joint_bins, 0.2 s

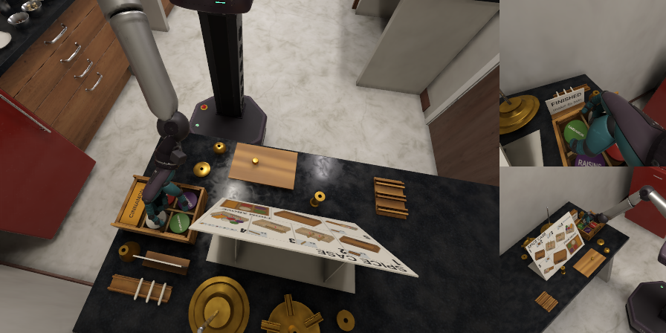R joints 11 82 35 67 46 -32 -19, 787 97 101, 43 41 -81, 71 -71 2, 36, tips 15 12 125, 15 82 126, 6 43 71, -10 40 62, -22 39 56. Torso joints 793. Base. Camera 894 329 699, -44 -9 -90, -20 98 0

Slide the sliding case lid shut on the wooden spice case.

128 128 128 128 128 128 128 95 128 128 128 128 128 128 128 128 128 128 128 130 129 128 129 128 128 128 128
